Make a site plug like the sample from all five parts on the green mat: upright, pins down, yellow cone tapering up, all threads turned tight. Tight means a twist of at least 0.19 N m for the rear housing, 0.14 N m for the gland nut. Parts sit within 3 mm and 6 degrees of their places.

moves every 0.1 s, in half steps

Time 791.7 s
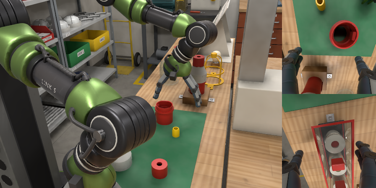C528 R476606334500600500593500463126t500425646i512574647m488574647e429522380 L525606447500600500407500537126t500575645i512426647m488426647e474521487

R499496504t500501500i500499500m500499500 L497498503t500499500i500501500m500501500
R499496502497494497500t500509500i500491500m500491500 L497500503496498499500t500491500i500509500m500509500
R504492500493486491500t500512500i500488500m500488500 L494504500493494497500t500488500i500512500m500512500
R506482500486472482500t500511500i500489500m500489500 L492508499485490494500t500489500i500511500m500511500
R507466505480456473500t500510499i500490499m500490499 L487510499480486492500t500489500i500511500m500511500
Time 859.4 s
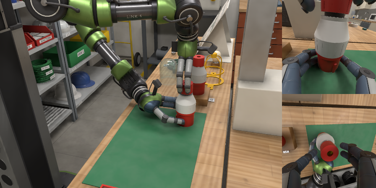C528 R530588433497598479485479403056t500462646i512535646m488536647e443519424 L529616434588526461460500409049t500533645i512467646m488467646e437541510

R493496502502350501500 L499498502500512500500
R494496500501350503500 L497500503500510500500
R492498499501350503500 L499500504500510500500
R493498497501350503500 L497500503500512500500
R493498497501350503500 L497500503500512500500
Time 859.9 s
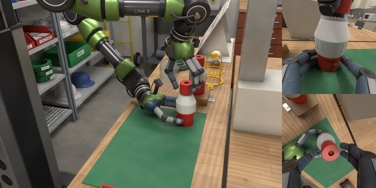C528 R529588433517598487576479439056t500463646i512535646m488536647e448513425 L529616434585526454453500412049t500533645i512467646m488467646e438541511

R493496495501350503500 L497498503500512500500t500475492i500519495m500517497
R495496496499350502500 L499498502501510498500
R496496494499350502500 L499498502501510498500
R498498495499350502500 L499498502500510500500
R498498495500350500500 L499498502500512500500
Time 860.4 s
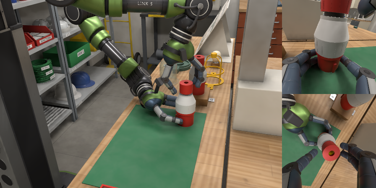C528 R529588432520598508591479535056t500463646i512535646m488536647e450511427 L529616434581526448446500416049t500533645i512467646m488467646e440541511

R500498496500350500500 L499498502500512500500
R500498496498350499500 L499498502500512500500
R501496496498350499500 L499498502501512498500
R501498498497350501500 L499498502501512498500
R503498499498350499500 L499498502500512500500
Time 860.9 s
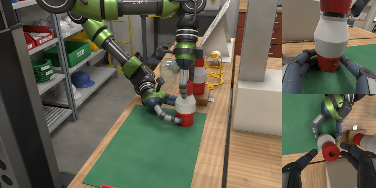C528 R530588432503598521516478596056t500463646i512535646m488536647e446516428 L529616434577526442439500420049t500533645i512467646m488467646e443540511

R504498501498350499500 L499498502500510500500
R502498501499350497500 L499498502500510500500
R503498503499350497500 L497498501500510500500
R501498503499350497500 L497498501500512500500
R501498503499356497500 L497498501500512500500
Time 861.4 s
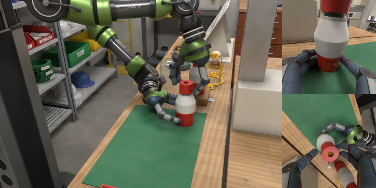C528 R530587433483598513424478562056t500463646i512535646m488536647e441520427 L529616434572526436434500425049t500533645i512467646m488467646e446539510

R501498503499370497500 L499498502501510498500
R502498501501410498500
R500498500501450498500
hold
hold
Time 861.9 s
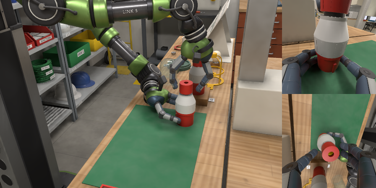C528 R531587433480598501402479508056t500463646i512535646m488536647e439522426 L529616434570526433431500428049t500533645i512467646m488467646e448539510

hold
hold
R497498501500502500500t500509500i500492500m500491500
Rt500512500i500488500m500488500
R496498500500504500500t500512500i500488500m500488500
R496498499500506500500t500508500m500492500
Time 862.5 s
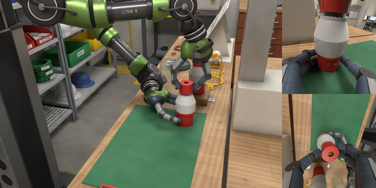C528 R531587433480598502402480508036t500473646i512526646m488526647e439522426 L529616434570526433431500428049t500533645i512467646m488467646e448539510

R496500499500522500500t500507498i500496499m500495499
R497500497500542500500t500516494i500491497m500489496 L498498499500498500500
R497500497500578500500t500524490i500484495m500482494 L498498499500494500500
R495498496500612500500i500484495m500482494 L498498499500492500500
R493498495500636500500t500522491i500482494m500480493 L497498501498490499500
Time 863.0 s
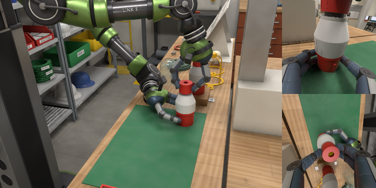C528 R531588432481598509412479542031t500476645i512524646m488525647e439522427 L529615434571526435432500426049t500533645i512467646m488467646e447539510

R494498493498646499500 L496500499498490499500
R494498493498650499500 L496500499500488500500
R493498495497650501500 L497500497500488500500
R493498497499650502500 L496498499500488500500
R493498497499650502500 L496498499500488500500
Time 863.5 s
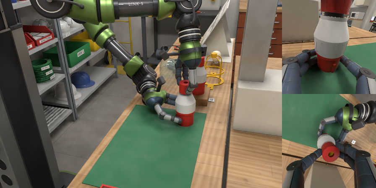C528 R530588432498598521491479597031t500476644i512524646m488525646e444517428 L529616434576526440438500422049t500532645i512467646m488466646e443540511

R492498499498650499500 L496500499500488500500
R492498499497650501500 L497500497500488500500
R491498501499650502500 L499498497498488499500
R491498501499650502500 L498498499498490499500
R493498502500650500500 L498500499500490500500
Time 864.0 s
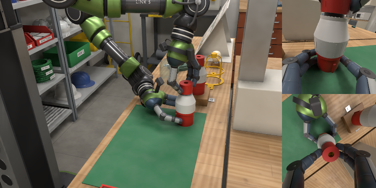C528 R529588433517598512579479557031t500476644i512524646m488525646e449512428 L529616434580526446444500417049t500532645i512467646m488466646e441541511

R495498502500650500500 L498500499500488500500
R494498504502650501500 L498500499500488500500
R496498505502650501500 L498500499500488500500
R498498506502650501500 L498500499500488500500
R500498504502652501500 L498500499498488499500
